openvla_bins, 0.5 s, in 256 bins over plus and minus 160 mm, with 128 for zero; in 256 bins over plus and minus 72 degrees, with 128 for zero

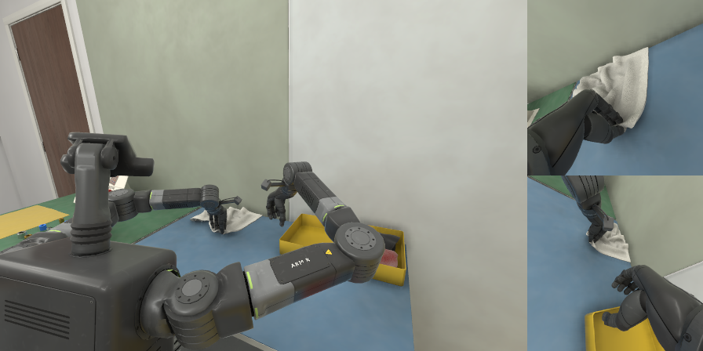R 48 159 880, 3 96 27, -47 -22 86, 51, tips 15 14 124, 21 80 126, 4 80 125, -13 80 122, -28 82 109. L -178 233 1056, 3 96 29, -1 29 -96, 3, tips 15 -35 126, 21 -53 126, 4 -53 126, -12 -48 122, -27 -49 109. Base. Camera 523, -3 -96 -27

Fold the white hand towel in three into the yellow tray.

89 135 135 127 112 123 160 128 127 128 128 129 128 128 129 128 128 129 128 128 129 128 82 137 72 128 141 133 0 128 131 129 128 127 128 128 127 129 128 128 128 128 128 128 128 128 128
